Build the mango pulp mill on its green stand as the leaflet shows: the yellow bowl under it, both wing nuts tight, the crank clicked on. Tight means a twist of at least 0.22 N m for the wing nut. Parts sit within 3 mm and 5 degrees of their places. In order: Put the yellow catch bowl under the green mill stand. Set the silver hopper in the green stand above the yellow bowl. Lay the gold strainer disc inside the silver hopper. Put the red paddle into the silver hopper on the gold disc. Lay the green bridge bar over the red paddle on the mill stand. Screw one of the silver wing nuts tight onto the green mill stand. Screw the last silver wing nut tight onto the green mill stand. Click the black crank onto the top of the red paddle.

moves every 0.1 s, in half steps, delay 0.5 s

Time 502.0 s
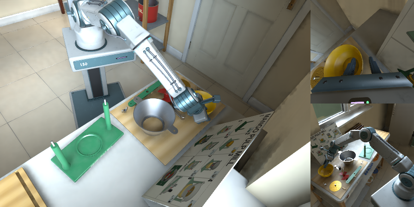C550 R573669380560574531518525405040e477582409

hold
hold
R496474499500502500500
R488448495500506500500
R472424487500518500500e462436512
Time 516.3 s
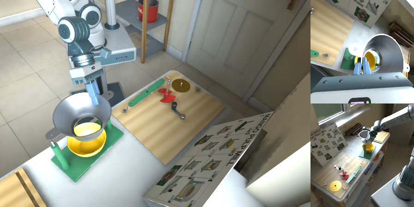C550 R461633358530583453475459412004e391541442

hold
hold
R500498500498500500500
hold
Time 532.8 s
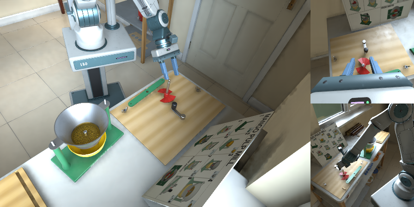C550 R532644410534580451417501444044e453532449

R500540506
R501548504
R499544502
R499540502
R500538500
R500536500
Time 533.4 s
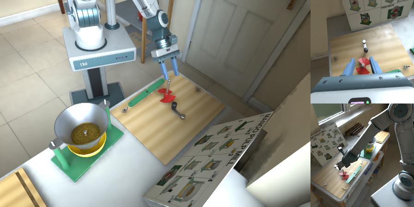C550 R532646410534580451418501443044e454533448

R500532500
R500520500
hold
hold
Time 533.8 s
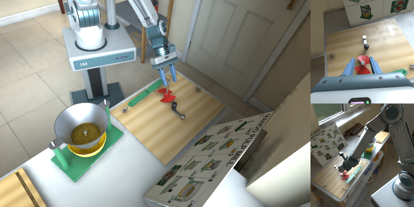C550 R532656411534580451418501443044e460539439

hold
R500500500500500500460
R500500500500500500460
R500500500500500500477
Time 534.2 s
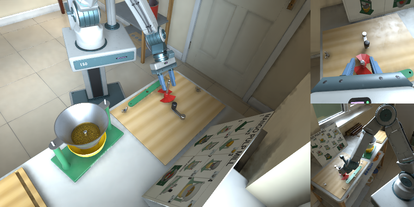C550 R532662410534580451418501443044e462542435

hold
hold
hold
R495476495
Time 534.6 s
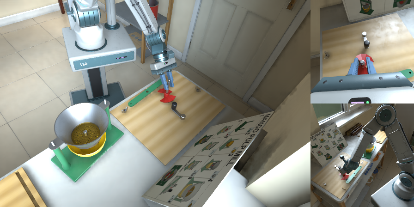C550 R532662410534580451418501443011e462542435

R484450487
R466434472500498500500
R447434456
R438438444498496500500
R436442442498496500500
R436446442500496500500
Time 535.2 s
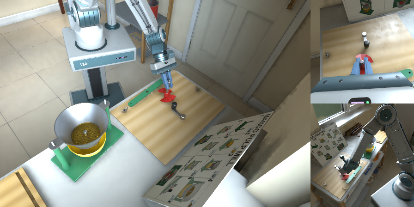C550 R532659410534580451418501443011e459538439

R438450444e457480540
R446456450500498500500e458488523
R454464458498498500500e459494510
R458466463498496500500e455496503
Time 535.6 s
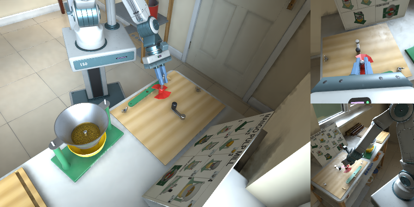C550 R520645400535580452419500441011e446529452

R457466461e449500494
R457468461
R457468461500498502500
R452462459500496502500
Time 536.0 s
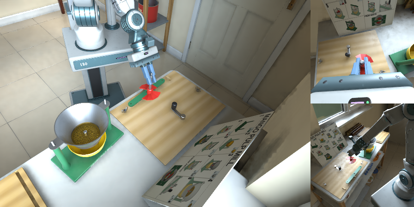C550 R508635388536580453420501440011e437526458

R442456449500496500500
R435450440
R433446439500496500500
R430450437500496500500
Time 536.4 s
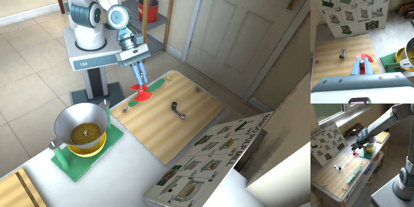C550 R499628380537580453421500438011e425527456

R428458436500496500500
R427472434500496500500
R427492432498496500500e443544469
R430520435498496500500e452544467
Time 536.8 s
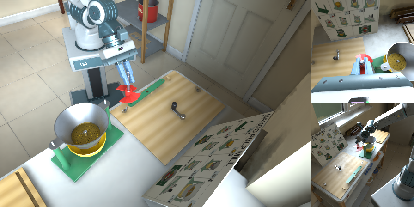C550 R486618369538580454423500436011e405532451

R441550447e460546463
R452570457500498500500e468544463
R460570465500496500500e475540467
R471562476e482532471
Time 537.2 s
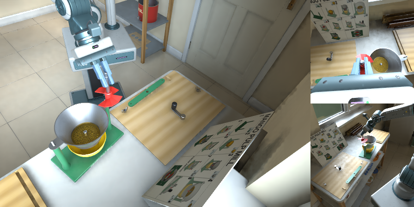C550 R470610355540580456425500434011e389542444

R482552486
R492536494
R498518499
hold
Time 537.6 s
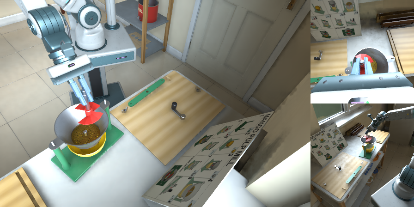C550 R458621344541580456427500432011e382551436

hold
hold
R500498500
hold
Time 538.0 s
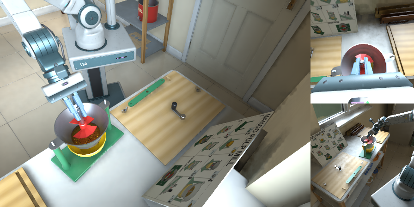C550 R455631341541580457427500431011e380555432

hold
R500510500
R498522499
R500524498
R500520500
R500518500
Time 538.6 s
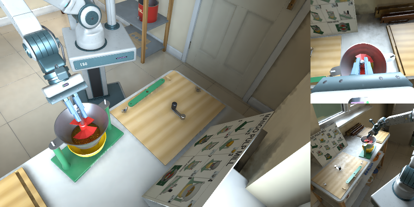C550 R455631341541580457427500431011e380555432

R500518500
R500520500
R500518502
R500510502
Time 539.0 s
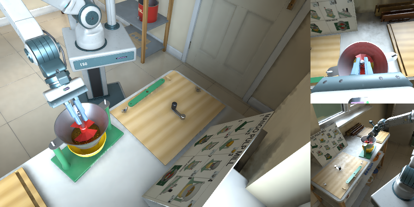C550 R455636341541580457427500431011e381556431

R498504500
hold
hold
R500500500500502498533
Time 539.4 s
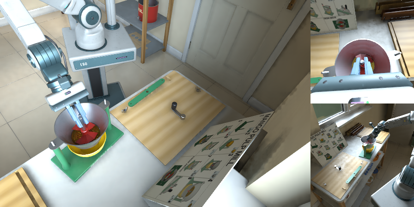C550 R455640341541580457427500431011e381557430

hold
R500498500500500500500
hold
R500500500
hold
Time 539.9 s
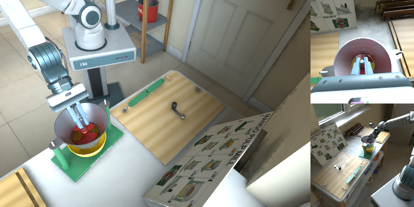C550 R454641341541580457427500431011e381557429

hold
hold
R489476513
R478452526500498500500
